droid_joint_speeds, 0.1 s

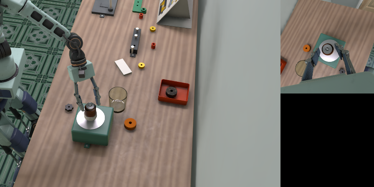R joints 51 11 40 121 -48 40 -97, 467 -207 1081, 25 -42 -87, -86 -51 0, 63. Torso joints 399. Base. Camera 617 -1240 2388, 4 65 -76, 100 2 7

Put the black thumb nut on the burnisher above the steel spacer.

[0.22, -0.35, 0.16, 0.05, 0.81, 0.12, -0.72, 0.60, 0.000, 0.000, 0.000, 0.00]
